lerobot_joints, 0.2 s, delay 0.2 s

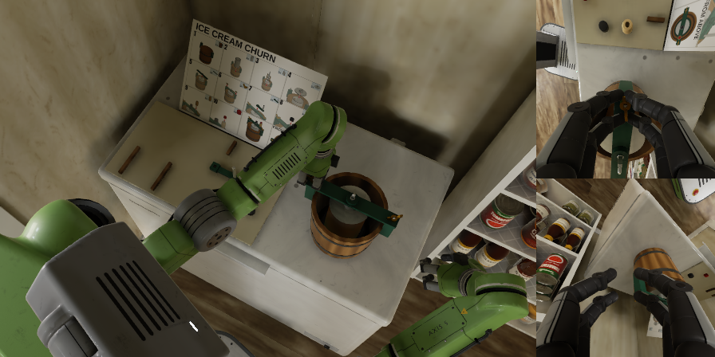R joints 18 -4 73 50 154 138 -23, 573 -244 276, 27 36 -89, -80 60 0, 22, tips 18 -19 147, 18 19 147, -18 19 147, -18 -19 147. L joints -10 11 73 23 129 137 -25, 581 111 232, 0 0 -100, 96 29 -1, 0, tips 18 4 146, 18 -10 146, -18 -6 145, -18 9 146. Torso joints 839. Base. Camera 97 -167 1370, 32 29 -90, 66 -75 0
{"right_j1.pos": 18.0, "right_j2.pos": -3.6, "right_j3.pos": 73.1, "right_j4.pos": 50.3, "right_j5.pos": 154.2, "right_j6.pos": 138.3, "right_j7.pos": -22.6, "right_grip.pos": 17, "right_thumb_x.pos": 18.4, "right_thumb_y.pos": -18.8, "right_thumb_z.pos": 146.6, "right_index_x.pos": 18.4, "right_index_y.pos": 18.9, "right_index_z.pos": 146.7, "right_middle_x.pos": -18.4, "right_middle_y.pos": 18.9, "right_middle_z.pos": 146.7, "right_ring_x.pos": -18.4, "right_ring_y.pos": -18.9, "right_ring_z.pos": 146.7, "left_j1.pos": -9.7, "left_j2.pos": 11.1, "left_j3.pos": 73.2, "left_j4.pos": 22.7, "left_j5.pos": 128.7, "left_j6.pos": 136.7, "left_j7.pos": -25.2, "left_grip.pos": 0, "left_thumb_x.pos": 18.1, "left_thumb_y.pos": 4.3, "left_thumb_z.pos": 146.3, "left_index_x.pos": 18.4, "left_index_y.pos": -9.8, "left_index_z.pos": 146.5, "left_middle_x.pos": -18.4, "left_middle_y.pos": -5.5, "left_middle_z.pos": 145.4, "left_ring_x.pos": -18.4, "left_ring_y.pos": 8.8, "left_ring_z.pos": 145.9, "t1.pos": 839.0, "forward.pos": 0.0, "left.pos": 0.0, "turn_left.pos": 0.0}

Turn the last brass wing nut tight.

{"right_j1.pos": 18.0, "right_j2.pos": -3.6, "right_j3.pos": 73.5, "right_j4.pos": 50.1, "right_j5.pos": 153.8, "right_j6.pos": 138.8, "right_j7.pos": -22.8, "right_grip.pos": 17, "right_thumb_x.pos": 18.4, "right_thumb_y.pos": -18.7, "right_thumb_z.pos": 146.6, "right_index_x.pos": 18.4, "right_index_y.pos": 19.2, "right_index_z.pos": 146.8, "right_middle_x.pos": -18.4, "right_middle_y.pos": 19.2, "right_middle_z.pos": 146.8, "right_ring_x.pos": -18.4, "right_ring_y.pos": -19.3, "right_ring_z.pos": 146.8, "left_j1.pos": -9.6, "left_j2.pos": 11.3, "left_j3.pos": 78.2, "left_j4.pos": 15.4, "left_j5.pos": 131.5, "left_j6.pos": 132.7, "left_j7.pos": -72.7, "left_grip.pos": 0, "left_thumb_x.pos": 19.0, "left_thumb_y.pos": -27.4, "left_thumb_z.pos": 123.6, "left_index_x.pos": 18.4, "left_index_y.pos": 34.7, "left_index_z.pos": 111.9, "left_middle_x.pos": -18.4, "left_middle_y.pos": 35.0, "left_middle_z.pos": 112.8, "left_ring_x.pos": -18.4, "left_ring_y.pos": -32.7, "left_ring_z.pos": 114.6, "t1.pos": 836.2, "forward.pos": 0.0, "left.pos": 0.0, "turn_left.pos": 0.0}
